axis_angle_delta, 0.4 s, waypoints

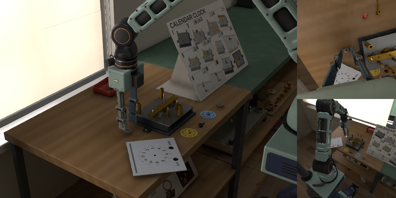R 517 183 49, 1 -1 -100, 0 -100 1, 34. Base. Camera -144 1004 671, 51 -72 -46, -82 -58 0

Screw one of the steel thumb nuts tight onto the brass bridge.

position: 0.0 0.0 -1.9; rotation: 0.67 0.25 0.70 0.7
base: 0.0 0.0 0.0
